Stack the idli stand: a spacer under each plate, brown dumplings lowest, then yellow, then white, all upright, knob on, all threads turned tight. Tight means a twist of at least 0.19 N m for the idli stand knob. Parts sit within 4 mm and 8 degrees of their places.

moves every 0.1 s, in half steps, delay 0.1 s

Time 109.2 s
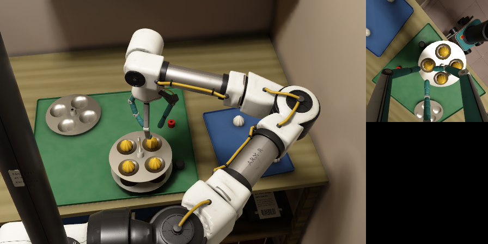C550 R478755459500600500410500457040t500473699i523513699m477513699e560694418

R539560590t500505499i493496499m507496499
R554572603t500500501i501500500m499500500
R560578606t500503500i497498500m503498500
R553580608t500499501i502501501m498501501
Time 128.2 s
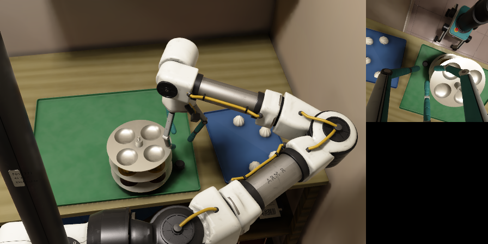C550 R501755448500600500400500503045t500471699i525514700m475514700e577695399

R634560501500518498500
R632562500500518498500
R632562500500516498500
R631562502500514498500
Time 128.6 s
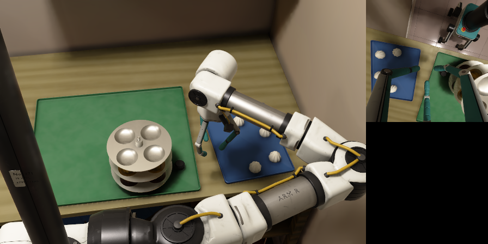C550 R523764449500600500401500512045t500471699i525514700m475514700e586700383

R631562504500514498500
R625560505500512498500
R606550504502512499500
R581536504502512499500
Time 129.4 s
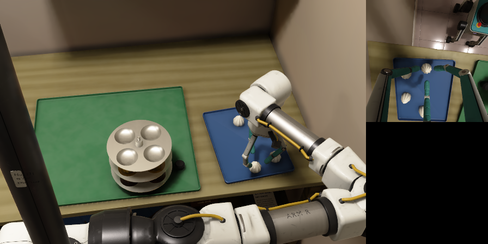C550 R555780450500600500403500525045t500471699i525514700m475514700e592701365

hold
R496512499
R496528499t500502500i498498500m502499500
R497542497i497498499m503498499
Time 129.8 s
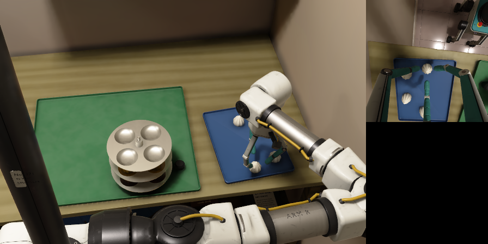C550 R556781450501600500403500525045t500471699i525514700m475514700e592702365

R499544498t500505499i493496498m508496498
R499536498t500499500i499500500m501500500
R499524498t500504499i496498499m504498499
R499512498t500500501i502501501m498501501
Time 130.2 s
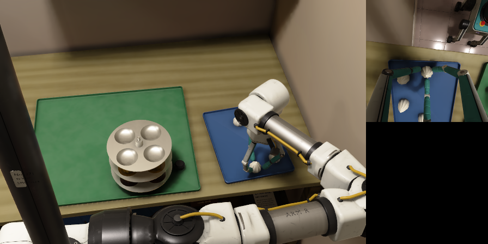C550 R555788450501600500403501525036t500474699i520512699m480512699e591703366

Rt500502500i497498500m503498500
R499500498t500499501i503501501m497501501
Rt500502501i499500501m499501501
Rt500504501i497498501m498501501
Rt500506500i496498500
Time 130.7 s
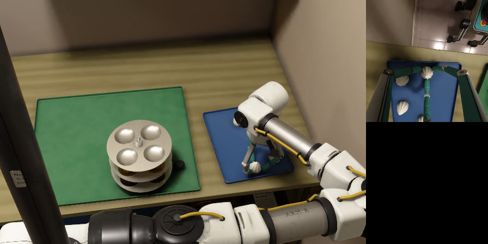C550 R556789450501600500403500525035t500476700i520512699m479512699e591703366

Rt500503499i498499499m502499499
Rt500506498i493496498m508495498
Ri493494497
Rt500504499i495495498m505497499
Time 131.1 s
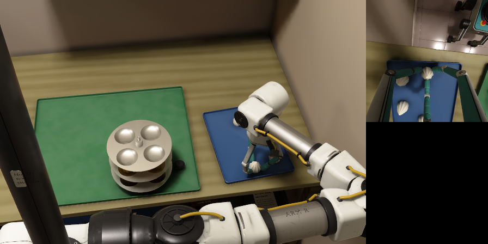C550 R556790450501600500403500525032t500479700i519512700m480512699e591703366

Rm504498499
hold
hold
R495478497
R486456497
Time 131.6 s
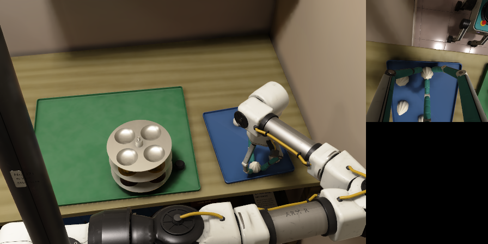C550 R555789450501600500403500525031t500479700i518511699m480512699e591703366

R465432493
R439420489
R411418484500500502500
R391422481
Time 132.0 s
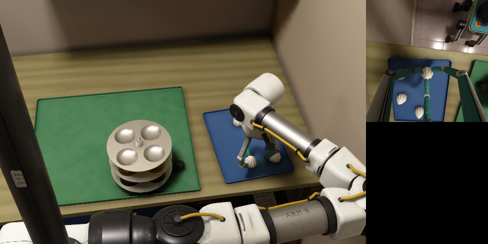C550 R551781449501600501403500525031t500479700i518511699m480512699e591702366

R382426478e488488548
R378428475
R379426473
R379426471
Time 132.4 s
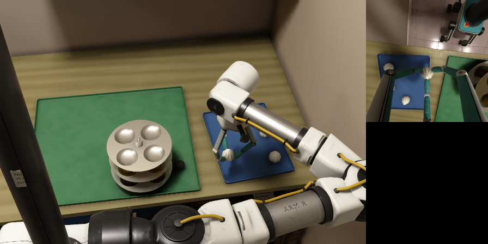C550 R533769447500600501403500525031t500479700i518511699m480512699e589700374

R379428471
R377432473e463478579
R374438476e456470586
R369442479
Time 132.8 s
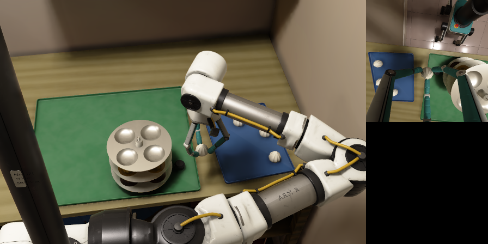C550 R514758442500600501403500525031t500479700i518511699m480512699e585698386

R369446481
R367450481
R365458480
R363466480e412468593
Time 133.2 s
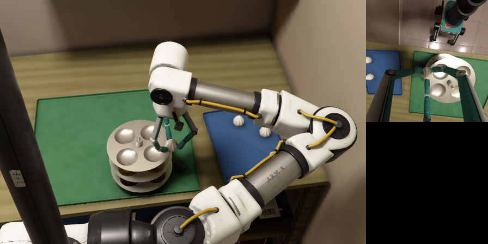C550 R490749439500600500403500525031t500479700i518511699m480512699e575692402

R369486481e415474584
R378508484
R406532487
R435550490
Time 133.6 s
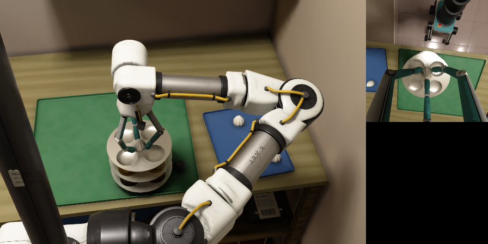C550 R470747437500600500403500525030t500479700i518511699m481512699e560687417

R463552493
R481546495
R493530496
hold
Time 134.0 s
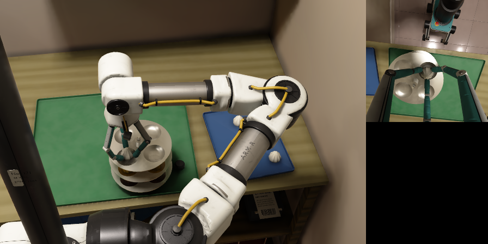C550 R464754436500600500403500525030t500479700i518511699m481512699e553691423

Ri495495498m502498499
hold
hold
R497498497t500502499i498498499m501499500
R495500497t500501500i500501500m501500500
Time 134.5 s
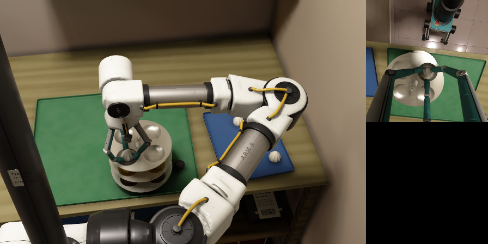C550 R463756436500600500403500525030t500479700i518510699m480511699e554692423

Rt500499500i501501500m499501500
R497496497t500498500i501501500m499501500
R499478498t500497500i502500500m498501500
R502454500t500499500i500499500m499500500
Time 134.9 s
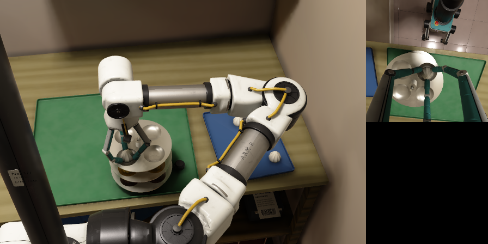C550 R463757436500600500403500525033t500477700i519512699m479512699e553692423

R513428507t500494500i505502500m495503500
R527414517t500495500m497502500
R551426534i504503500
R574454550e550492457
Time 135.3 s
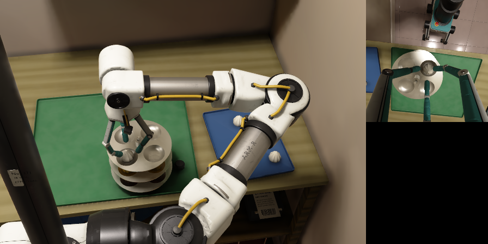C550 R465748437500600500403500525043t500472700i524513699m475515699e554688422

R593490565e560510449
R604520572
R607540575
R607548575
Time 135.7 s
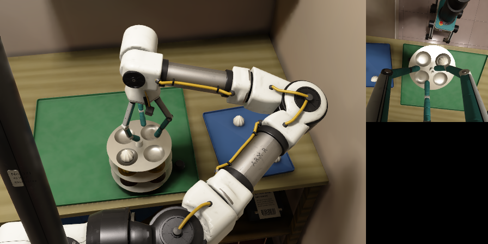C550 R478743446499600500403499525045t500471700i525515699m475515699e563688415

R605552574500500498500
R603554574
R601558573
R601558575
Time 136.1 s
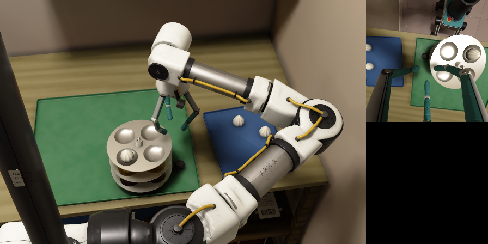C550 R496752459499600499403500525045t500471700i525515699m475515699e570694408

R601560573e521524474
R603558574e518520478
R603558574e512518485
R603558574
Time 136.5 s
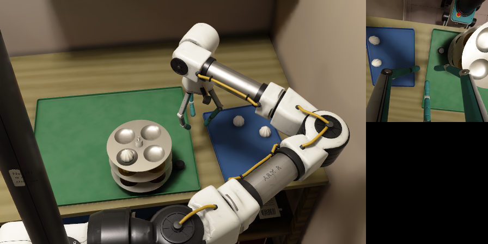C550 R512762471499600499403500525045t500471700i525515699m475515699e574698404

R603556576
R603554574
R602552571
R599548566
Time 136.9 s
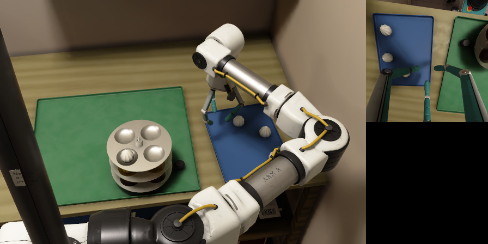C550 R527770482499600499403500525045t500471700i525515699m475515699e574702403

R583540556
R563530543
R537516524
R518506511
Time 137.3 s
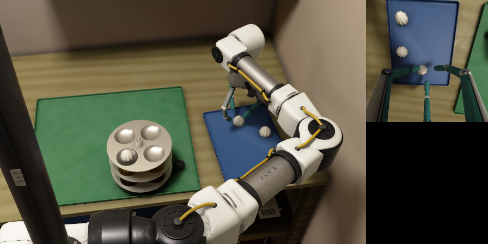C550 R544779494499600499403500525045t500471700i525515699m475515699e572705406

hold
hold
hold
R497512497
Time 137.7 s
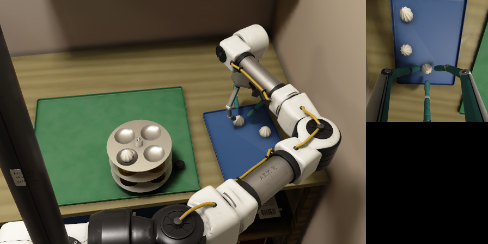C550 R546780496500600500403500525045t500471700i525515699m475515699e572705406

R499526498t500503500i498499500m502498500e497506503
R499540498t500504499i496498499m504498499e497510503
R498542500t500506498i493496498m507496498
R497536497t500501500i500499500m501500500
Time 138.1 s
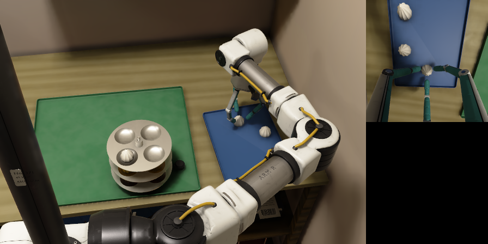C550 R547785496500600500403500525038t500474699i522513699m478513699e571706406

R497524497t500504500i496498500m504498500
Rt500499501i502501501m498501501
Ri501501501
R499500498m497501501
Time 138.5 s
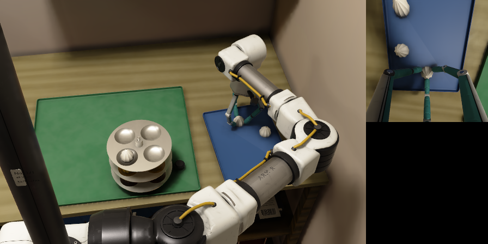C550 R546789496500600500403500525034t500477699i520512699m480512699e571707407

Rt500504500i496498500
hold
Rt500505500i496497500
Rt500502499i498498499m504498499
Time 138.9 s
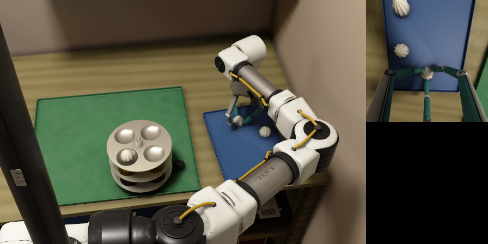C550 R546789495500600500403500525033t500479700i519512700m478513700e571707407

Rt500504498i494496498m507496498
hold
Rt500504499m505497499
hold
hold
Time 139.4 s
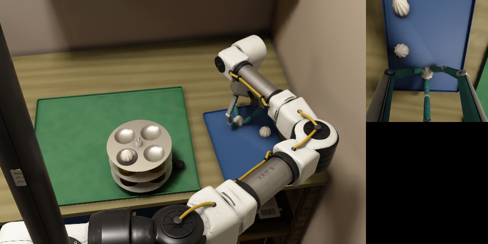C550 R546789496500600500403500525031t500479699i518511699m480512699e571707407

R493478494500502500500
R484458490
R462438478
R439432464500498498500
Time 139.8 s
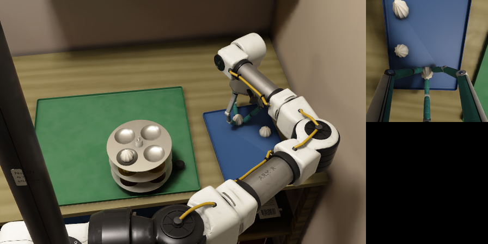C550 R545786495500600500403500526030t500479699i518511699m480512699e572707406

R415434452500494500500
R399438443500492500500e506480493
R392438440500488500500i496496499e500478502
R387436440500486500500
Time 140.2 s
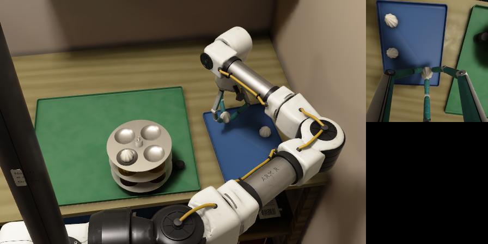C550 R534777489500600500403500524030t500480699i518511699m480511699e573704405

R388430445498486500500
R392424448498486500500
R392420452498484500500
R392420452500484502500
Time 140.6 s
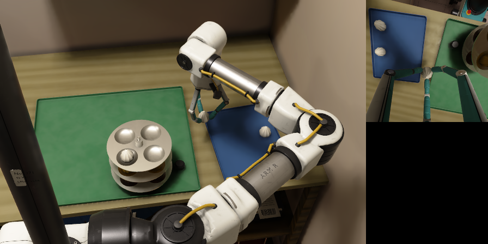C550 R514765479501600500401501515030t500479699i518510699m480511699e571700407

R389426451500484502500e472470530
R387434449500486500500
R382446445500488500500
R378458442498490500500
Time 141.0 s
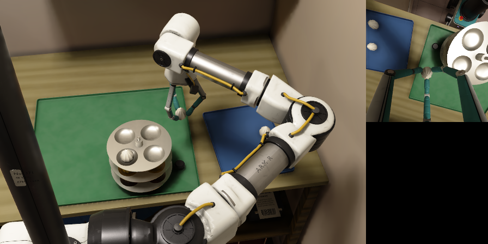C550 R497754471500600501400500507030t500480699i518510699m480511699e567695412

R375472439498492501500
R375482439500492502500e443484545
R381494441500494500500e444488543
R391504443500496500500e442492541
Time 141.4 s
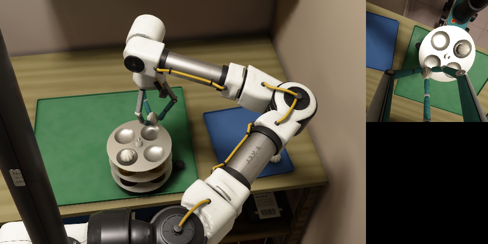C550 R479750463500600500400500502030t500480699i518510699m480511699e558692420

R407518452500496500500e450502535
R425526460
R449532473
R469532484
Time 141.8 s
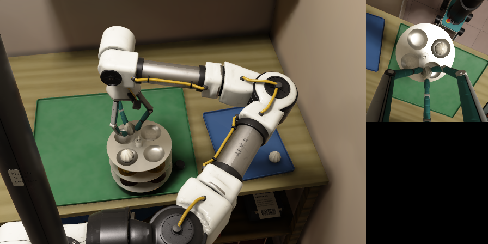C550 R462752455501600501400501500029t500480699i518510699m480511699e548691426

R485522492500500502500
R495512495
hold
R499500498
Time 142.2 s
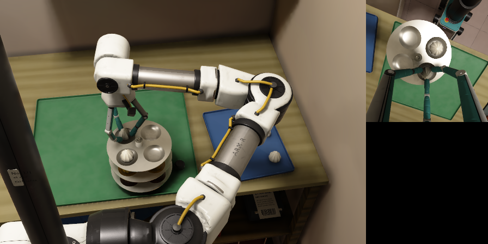C550 R460756454500600500400500500029t500480699i518510699m480511699e547693428

Ri495497498m503497499
hold
hold
Rt500502500i497498499m503498499
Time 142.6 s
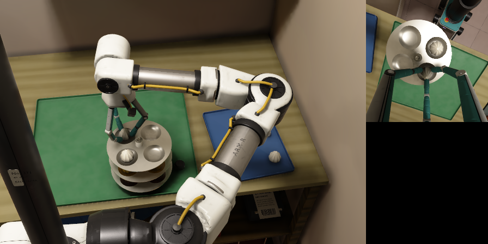C550 R460756454500600500400500500029t500480699i517509699m480510699e547694428

R499500496t500501500i499499500m501500500
Rt500499500i501500500m500501500
R499496498i501501500m499501500
R500476498t500498500i502501500m498501500
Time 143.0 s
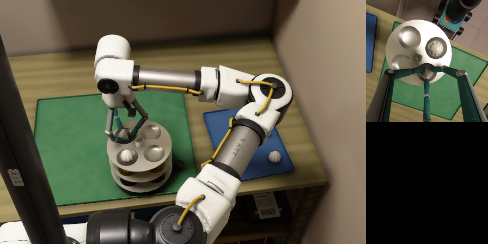C550 R460757454500600500400500500031t500478699i518510699m479511699e547694428

R506456500t500501500i499500500m500499500
R530436503t500497500i504502500m498501500
R556432506t500494500i506503500m497503500
R589450514i506503500
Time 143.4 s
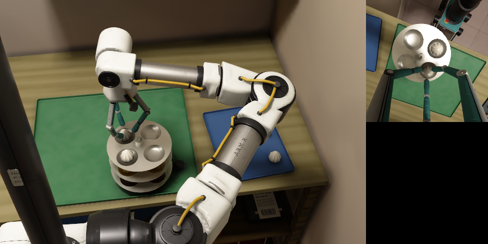C550 R462750454500600500400500500036t500476699i521511699m478512699e548692427

R615480517i503502500e582500438
R629508520t500499500
R635528522
R632540523
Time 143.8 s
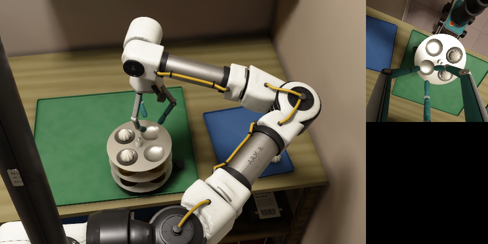C550 R480747457500600500400500500044t500472699i525514699m475514700e559690418

R631546527
R630548531
R627548534
R626548540500500498500
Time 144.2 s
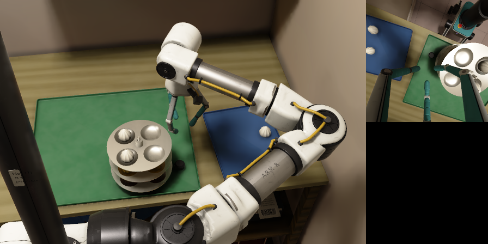C550 R502755462499600500400499500044t500472699i525514699m475514700e572696406

R623550544e535518451
R622550547e529514458
R624550548e523512465
R625548546
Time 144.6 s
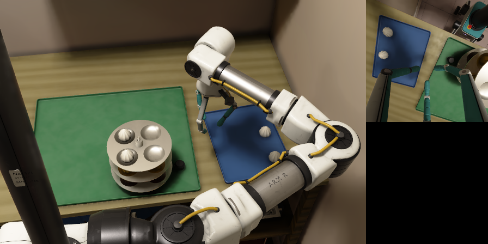C550 R520762469500600500400500500044t500472699i525514699m475514700e578699398

R627548545
R628546541
R628546539
R626544538
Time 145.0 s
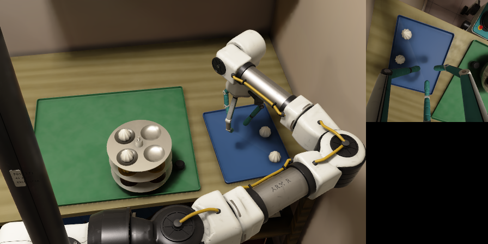C550 R541770476500600499400500500044t500472699i525514699m475514700e581701394

R621542535
R600536529
R575528521e496504507
R544516513
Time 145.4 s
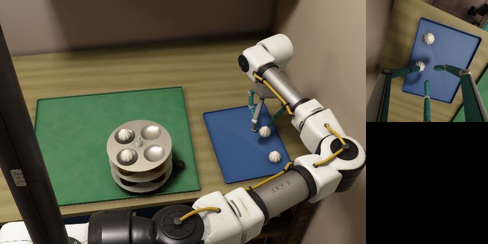C550 R561778483500600499400500500044t500472699i525514699m475514700e581704392

hold
hold
hold
hold
R499512498
